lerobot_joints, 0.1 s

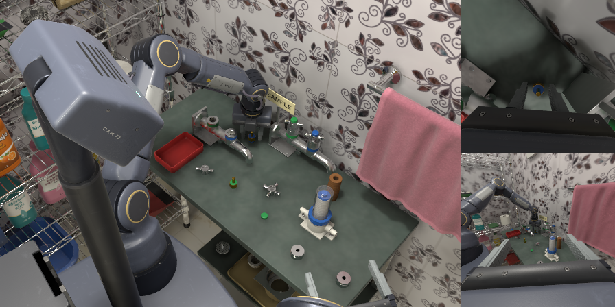R joints 49 4 -2 134 60 88 26, 310 -209 294, 45 89 -7, 89 -44 6, 110. L joints 28 51 19 79 129 -51 60, 563 364 25, 8 9 -99, 71 -71 0, 40. Torso joints 499. Base. Camera -113 -440 1123, 39 53 -75, 80 -60 0
{"right_j1.pos": 48.9, "right_j2.pos": 3.6, "right_j3.pos": -1.7, "right_j4.pos": 133.6, "right_j5.pos": 59.6, "right_j6.pos": 87.9, "right_j7.pos": 26.3, "right_grip.pos": 100, "left_j1.pos": 27.6, "left_j2.pos": 50.8, "left_j3.pos": 18.6, "left_j4.pos": 78.7, "left_j5.pos": 129.5, "left_j6.pos": -50.7, "left_j7.pos": 60.0, "left_grip.pos": 37, "t1.pos": 498.7, "forward.pos": 0.0, "left.pos": 0.0, "turn_left.pos": 0.0}

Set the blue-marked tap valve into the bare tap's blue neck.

{"right_j1.pos": 48.9, "right_j2.pos": 3.6, "right_j3.pos": -1.7, "right_j4.pos": 133.6, "right_j5.pos": 59.6, "right_j6.pos": 87.9, "right_j7.pos": 26.3, "right_grip.pos": 100, "left_j1.pos": 27.6, "left_j2.pos": 50.8, "left_j3.pos": 18.6, "left_j4.pos": 78.7, "left_j5.pos": 129.5, "left_j6.pos": -50.7, "left_j7.pos": 60.0, "left_grip.pos": 19, "t1.pos": 498.7, "forward.pos": -0.1, "left.pos": 0.1, "turn_left.pos": 0.0}
